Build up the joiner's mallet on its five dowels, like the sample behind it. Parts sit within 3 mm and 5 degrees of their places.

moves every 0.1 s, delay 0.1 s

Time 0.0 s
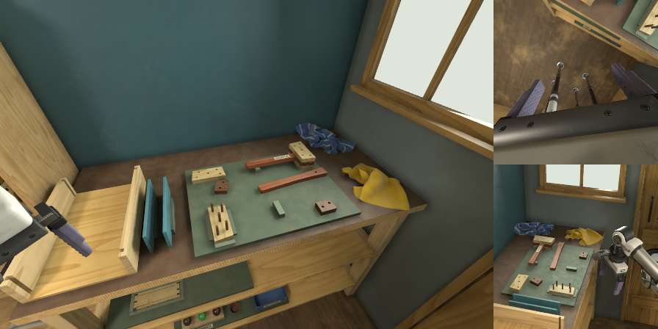C537 R437567277497599514558490581110e426554191

hold
B500498500
B502492500
B503484500
B505477500
B506471500
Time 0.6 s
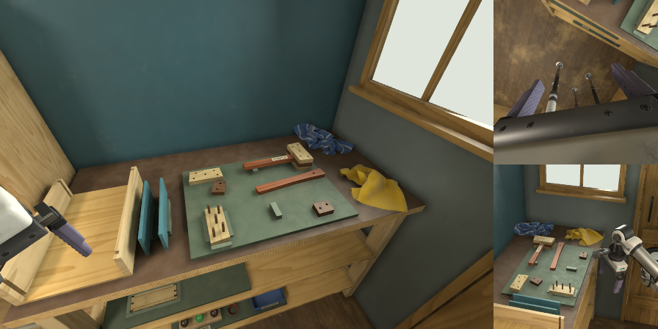C537 R438567277497599514558490581110e425554190

B507465500
B507462500
B508460500
B508460500
B508462500
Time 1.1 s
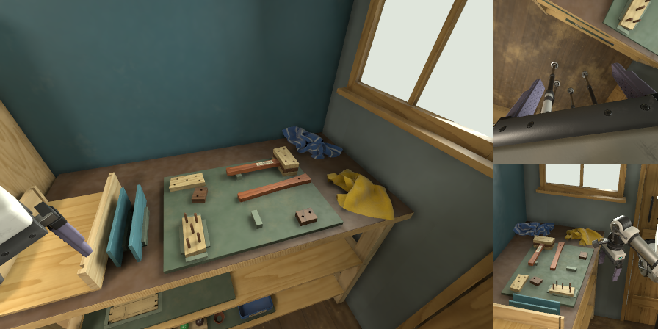C537 R437567277497599514558490581110e424554190

B507465500
B506470500
B505476500
B503483500
B502491500
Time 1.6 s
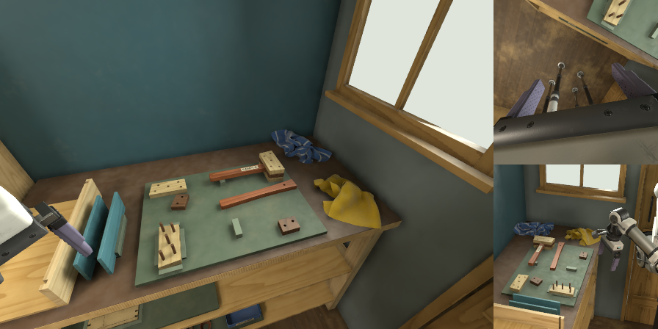C537 R437567277497599514558490581110e425554190

hold
hold
hold
hold
hold
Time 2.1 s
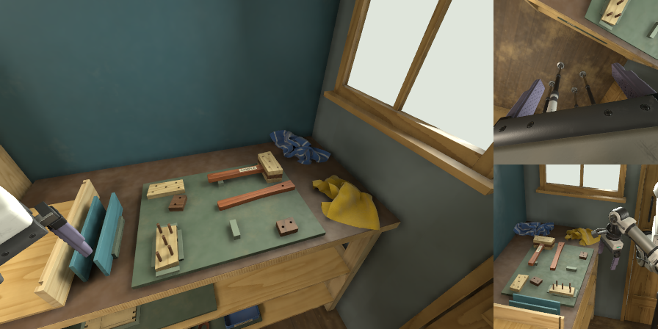C537 R437567277497599514558490581110e426554191

R505503507500500500470e504491499
R511507515500501500500e502486505
R519512526500502501500
R524516536501504501500
R528518542502506501500
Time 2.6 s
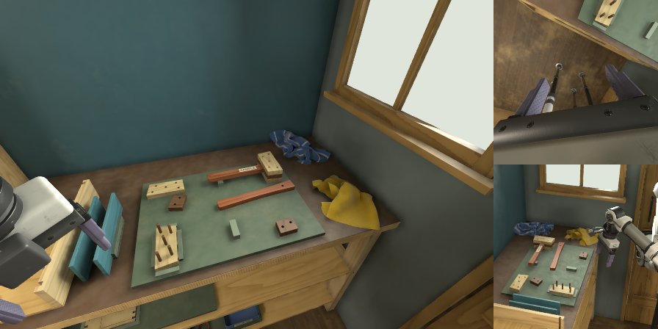C537 R443571285496599514559491580084e426549194

R531519543503508501500
R535520541504510501500e482490544
R538521539504510501500e476501552
R540521537505510501500e476507559
R542521535505510501500e478511565
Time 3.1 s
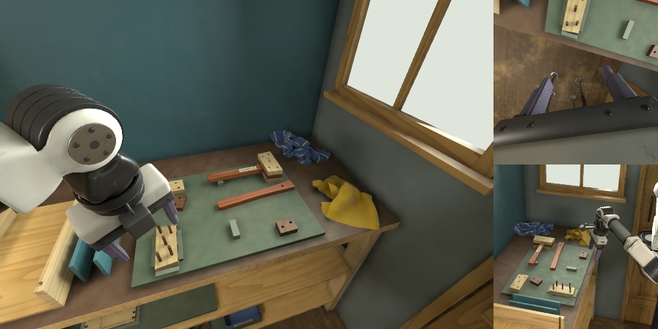C537 R460581306497598519571489569080e417543216

R543521532504510502500e486505565
R544522531504510502500e492505568
R544523529503510502500e497509572
R545523527503510502500e504509573
R545523526502509503500e511508574
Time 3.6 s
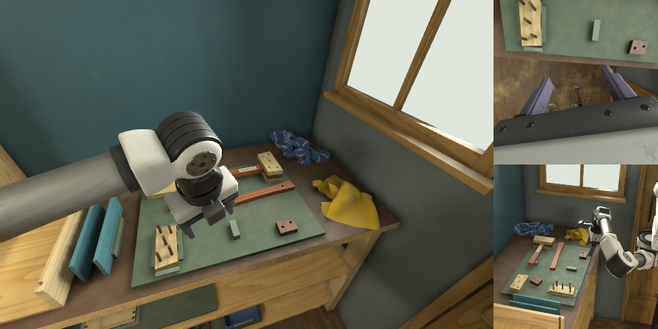C537 R483593322497597526583488555080e410546251

R545523525501509504500e518507573
R545525524500509504500e525504569
R545526523499510504500e529512567
R544526523499510504500e533513562
R543528523499509504500e537509555
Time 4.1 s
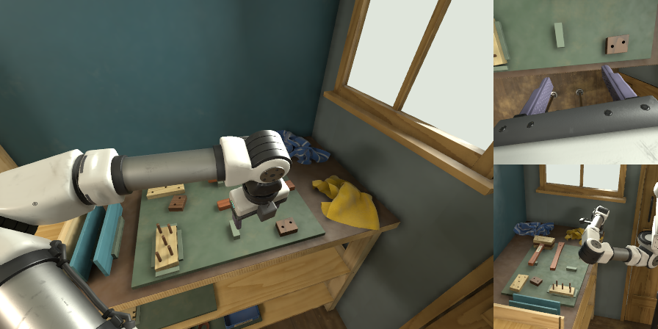C537 R506606335495596526592494540080e421550289

R542529522500509504500e539505547
R540531522500509504500
R534533522501508503500
R527534521501506502500
R516529516
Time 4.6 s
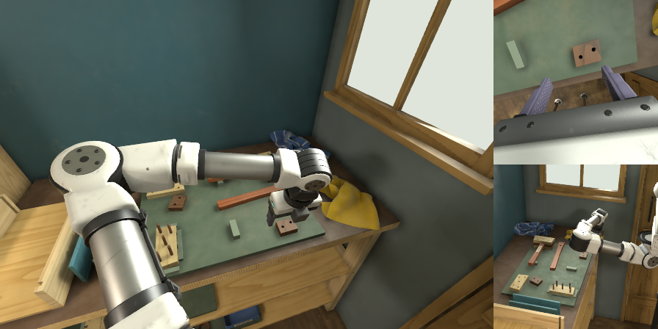C537 R526622346493596527597500525080e441555313

R506521510
R500511504
hold
hold
R500500501
R500501501
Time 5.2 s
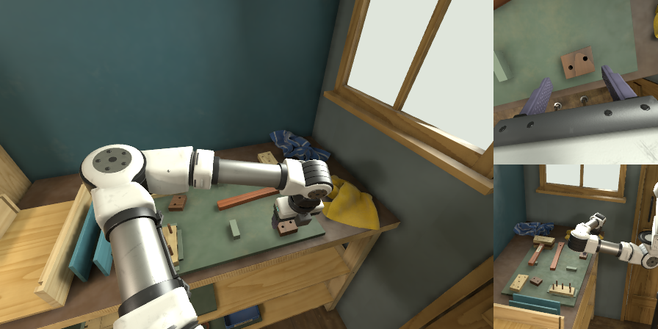C537 R529629350493596527597500524080e445559319

R501507504
R501513507
R501519509
R501522509
R501521508
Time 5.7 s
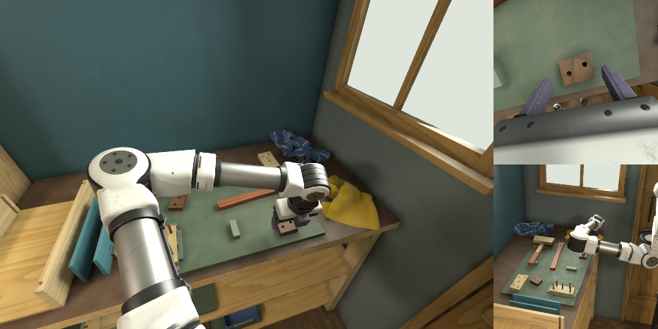C537 R529634353493596527597500524080e446562320

R499517505
R499509502
R500503501
hold
R500500500
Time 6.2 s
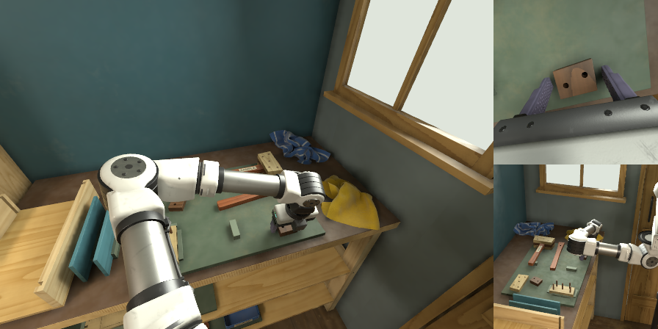C537 R529641355493596527597500524080e447566321

R500500500500500500460
R500500500500500500460
R500500500500500500460
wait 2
R500500500500500500460
R500500500500500500490
R500500500500500500490
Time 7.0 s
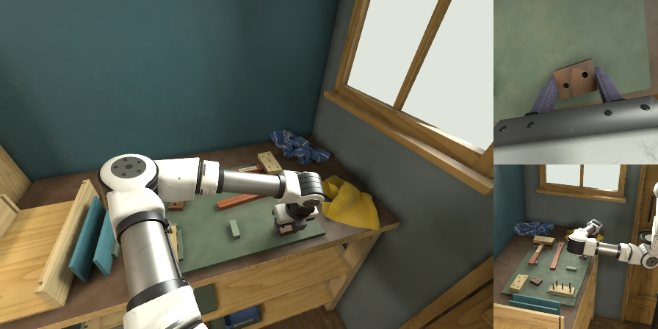C537 R530641355493596527597500524057e447566321

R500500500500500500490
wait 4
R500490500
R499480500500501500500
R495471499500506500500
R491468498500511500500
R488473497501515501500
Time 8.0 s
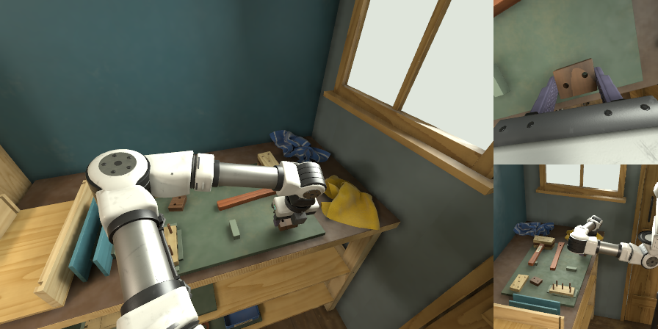C537 R528632355495596528598500518057e445562319

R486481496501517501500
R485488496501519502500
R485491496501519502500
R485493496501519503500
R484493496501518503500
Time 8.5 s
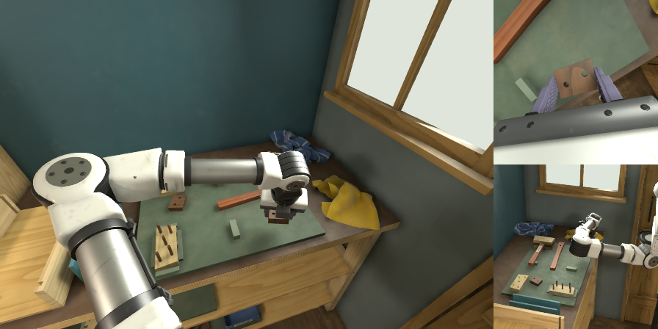C537 R521624353501595530599503486057e435558310

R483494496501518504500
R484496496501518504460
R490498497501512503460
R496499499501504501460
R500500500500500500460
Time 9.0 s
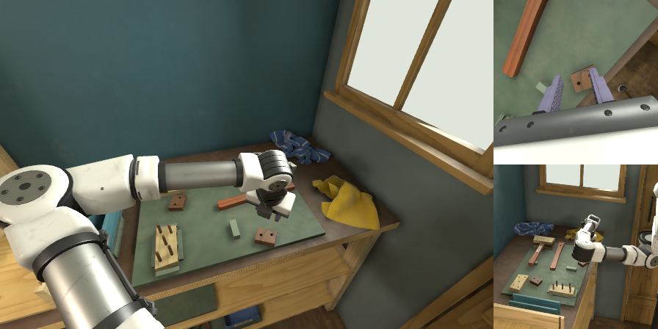C537 R514622351504595531591509460036e427557302

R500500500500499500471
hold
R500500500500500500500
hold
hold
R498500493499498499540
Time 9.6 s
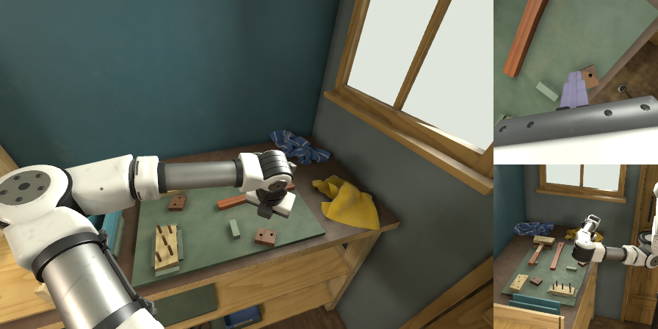C537 R514622351504595531591509460000e427557302

R496502486498497498540
R495507480497494496540
R496512479496493495540
R497515486496494496540
R499515496498497497540
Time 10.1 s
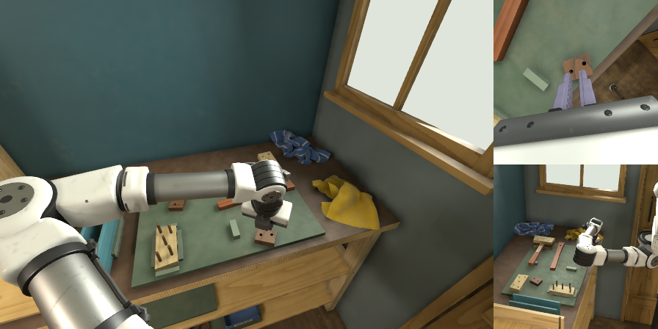C537 R512625343507596527595502468019e423559298

R500509501499498499540
R500503500499499500539
R500500500500500500500
hold
hold
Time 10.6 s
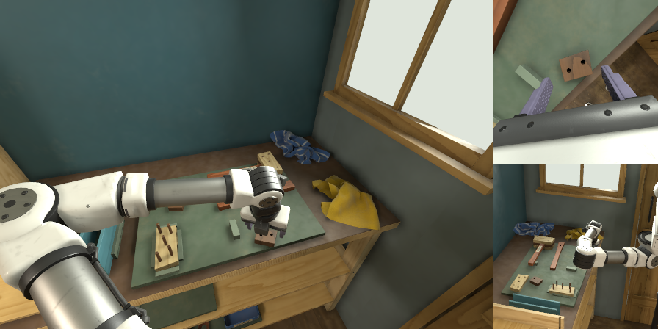C537 R512628343508596526596500470080e422562298

R501508502
R501516504
R502522505
R502524506
R502522505
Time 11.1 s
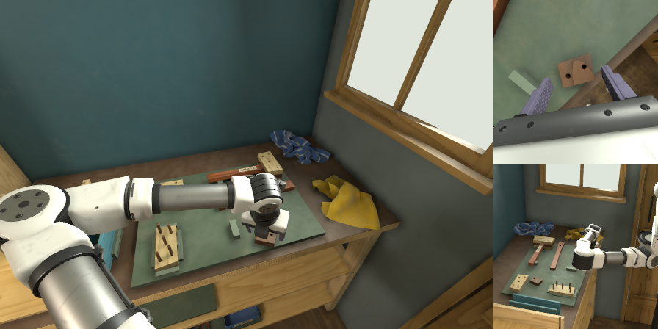C537 R512635344508596526595500470080e423565299

R501517504
R501510502
hold
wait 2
R500500500500500500460
R500500500500500500460
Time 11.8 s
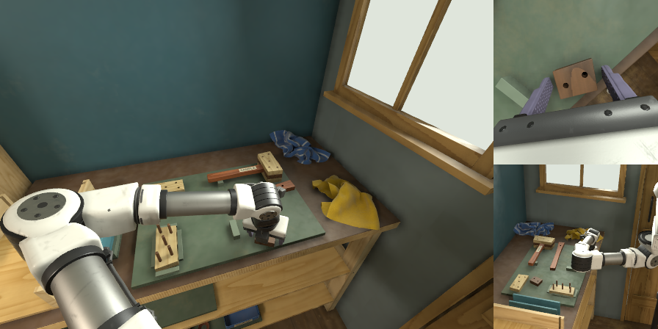C537 R513641346508596526596500470080e424569302

R500500500500500500460
R500500500500500500460
R500500500500500500460
R500500500500500500490
R500500500500500500490
R500500500500500500490
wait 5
R500490500
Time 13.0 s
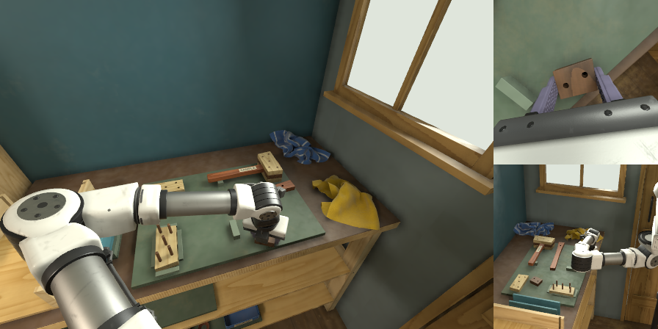C537 R513641346508596526596500470057e424569302

R499480500500501500500
R496472499500506500500
R492470498500512501500
R488475498501516501500
R487482498501518502500
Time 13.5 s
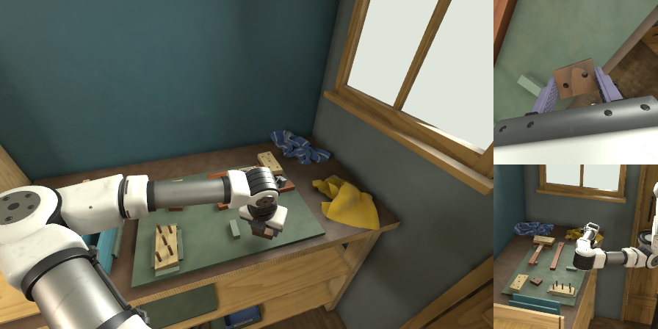C537 R511630345510596526591501459057e422563298

R486488498502519503500
R485491497502518504500
R485492497503518504500
R484493497503518505500
R483495497503518506500
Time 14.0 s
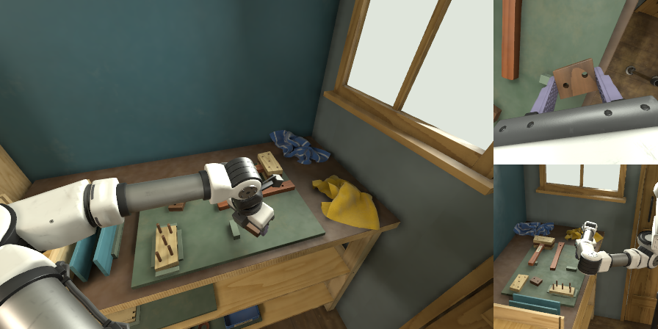C537 R503624344513596525573508432057e416562288

R483496496502518506500
R483496496502518506500
R483496497501518507500
R482497497501518507500
R482498496501518507500
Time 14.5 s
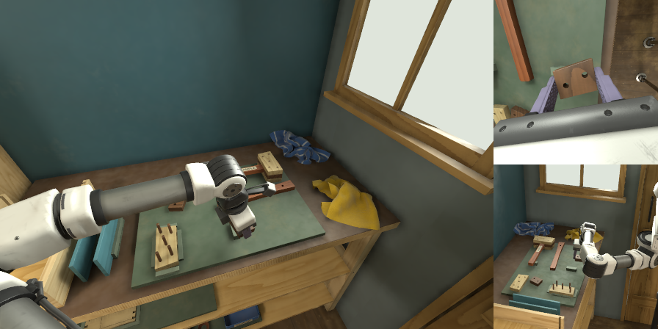C537 R494622342510596525545518412057e412561280

R482499495500517506500
R483499496499518506500e494505488
R483499496499518505500
R483499496498518505500
R483499495497518505500
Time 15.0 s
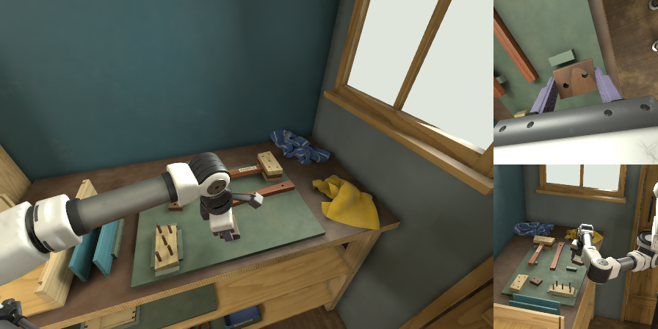C537 R485621339508597521513520403057e409562272

R483500495496518504500
R483500495496518503500
R483500495495519502500
R483500495495519501500
R484501495494518500500
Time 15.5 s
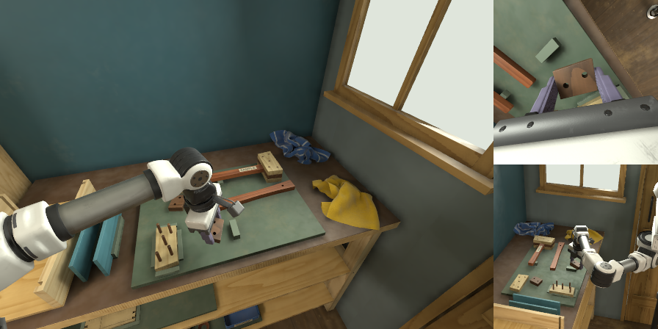C537 R476621337508599511479512403057e407564267

R484501495494518500500
R484501494494518500500
R484500494494518499500
R484500495494518498500
R484500495494518498500
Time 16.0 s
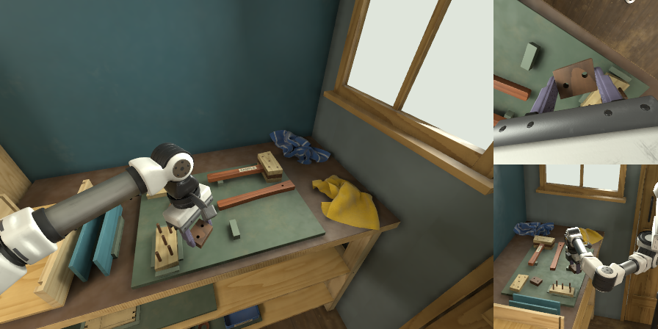C537 R468621334511599497448503415057e406567264

R484500495494518498500
R484500494495518497500
R484501494495518497500
R483501494495518497500
R483501495496518498500
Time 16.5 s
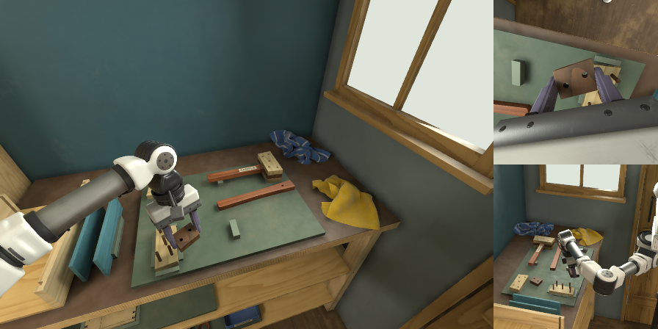C537 R459621331513598484423499436057e405571263

R483501495497519498500e500496498
R481501495498519499500e501485496
R478501495498518499500e501480493
R477502495499515499500e501482491
R480505495500510500500e500491491
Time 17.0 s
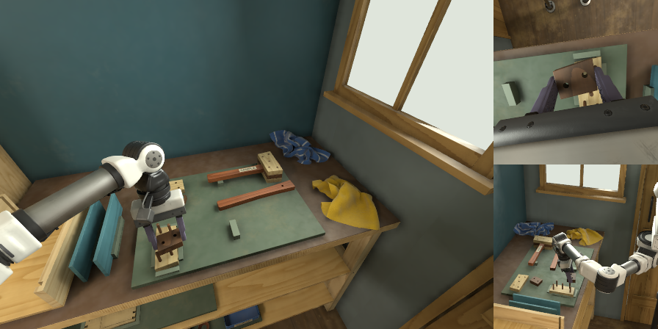C537 R449622329509596475407500464057e405568262

R486507496500505501500e499498493
R493505499
R497503500
hold
hold
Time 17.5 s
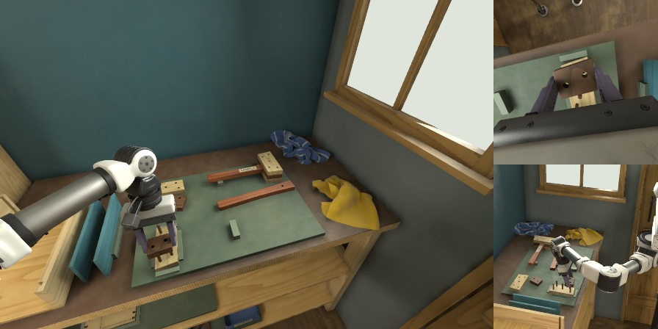C537 R444625327507596474404499471057e405566259

hold
R502502501
R502504501
R501505501
R500503500
R501502500
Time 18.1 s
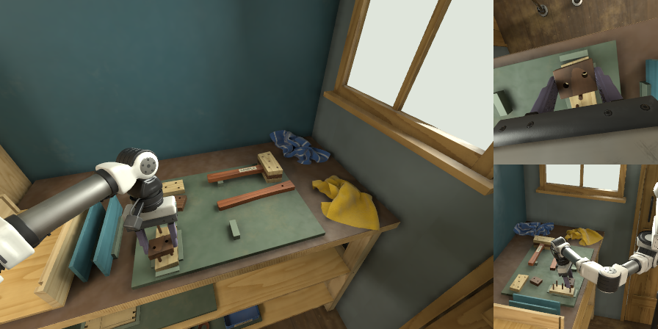C537 R444626328507596474404499471057e405566259

hold
R501501499
R500501499
R499502499
hold
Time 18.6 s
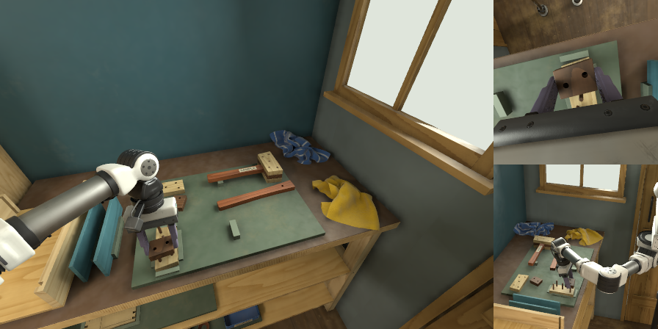C537 R445627327507596474404499471057e405567259

R500501501
R500501501
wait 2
R500500500
hold
R500501500
R500504499501501500500
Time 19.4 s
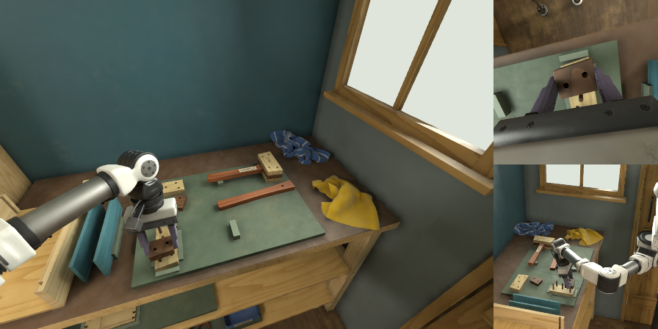C537 R444627328507596474404499471057e405567259

R500508499
R500510499
R500510500
R501509500
R500508500
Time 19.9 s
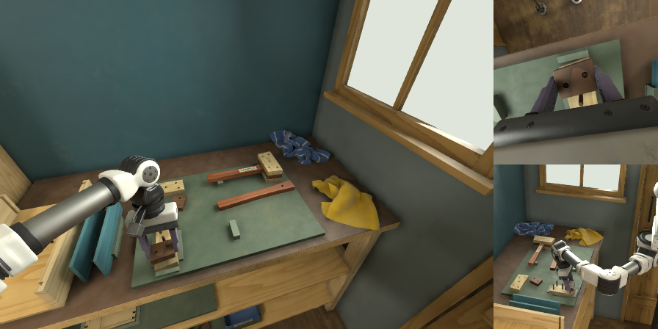C537 R444631327507597475404499471057e405569259

R500508500
R500508500
R500507500
R500505500
R500504500
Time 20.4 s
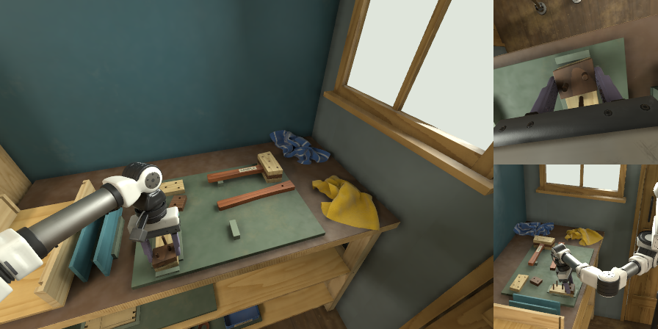C537 R444635327507597475404500471057e405571259

R500503500
hold
hold
R500502500500500500515
hold
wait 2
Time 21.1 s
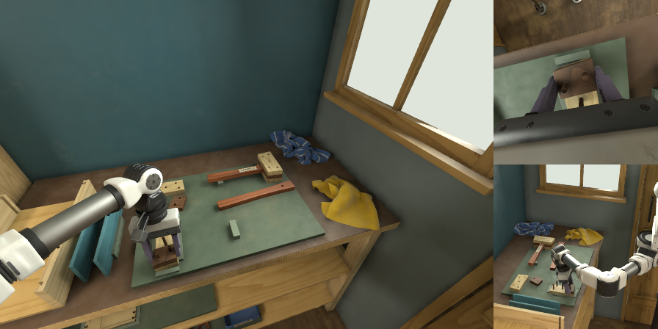C537 R444636327507597475404500471057e405572260

R500501500
hold
hold
hold
R500491500
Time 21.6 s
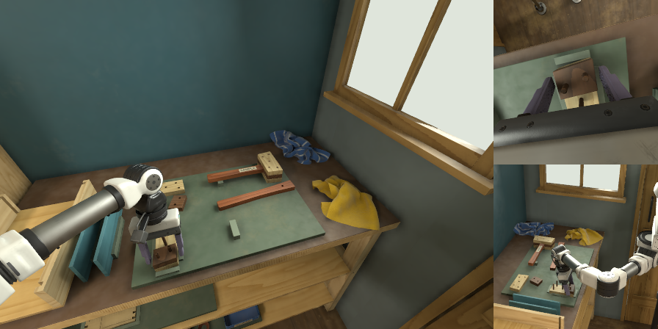C537 R445637327507597475404500471072e405572260

R501482501500499500500
R508473508501497500500
R516472515502494501479
R522479521503489502500
R523489523505485503500
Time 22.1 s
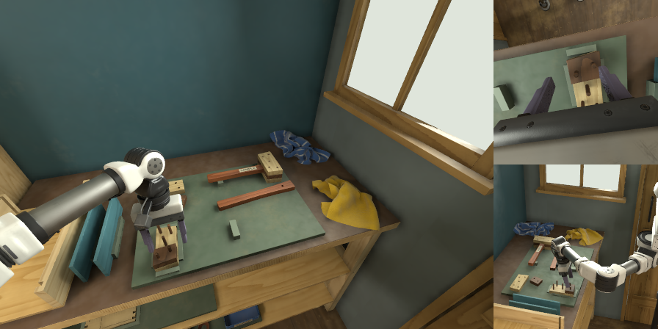C537 R449626331507597477406499465072e406567262

R522495523508484504500
R520497521510485504500
R519498520511485504500
R518499520511485504500
R518499521511486504500
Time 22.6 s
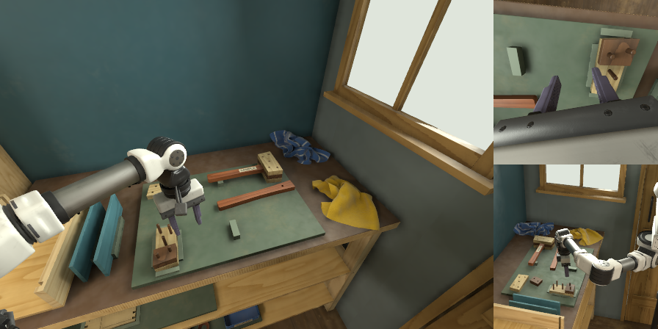C537 R460624343504600495420500440051e408563270

R518499520511486503500e506489510
R518499520512486502500e506490510
R519499520512486501500
R519499520511485500500
R520500521510484499500
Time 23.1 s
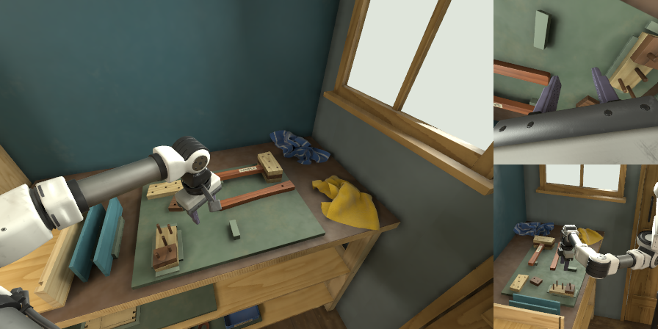C537 R470623353499599515437511423051e411559276

R521500522508484497500
R522500522506484496500
R523500521504483494500
R524500520502483492500
R524500519500484490500
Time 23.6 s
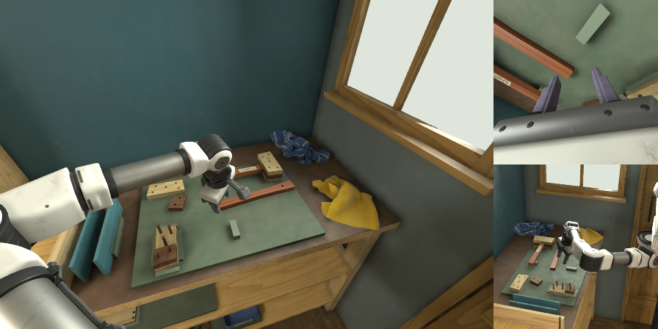C537 R481623365499597526464524410051e416558286

R523500518497485490500
R522501518495486489500
R522501517494487489500
R522501516494487489500
R522501516493487490500
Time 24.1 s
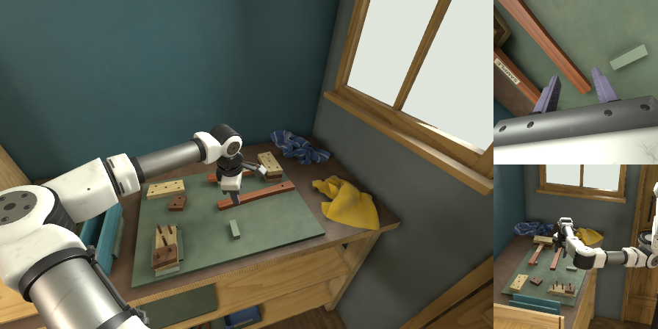C537 R493623374511597520494520402051e422563297

R522501516492486490500
R522502516492486491500
R522502517493486491500
R523503518494485492500
R526505521496485493500
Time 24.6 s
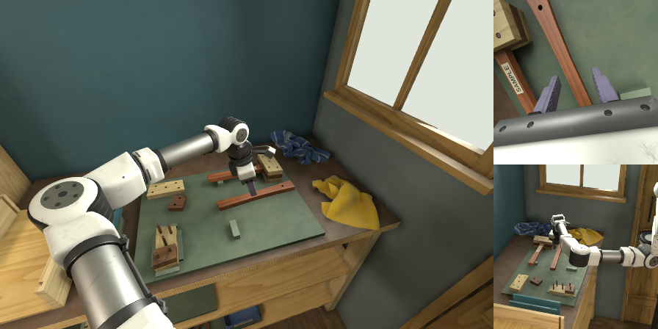C537 R505624383524596511521505402051e430568308

R527508523497487495500
R521512518499492497500
R514512511500496499500
R506507504
R502503501
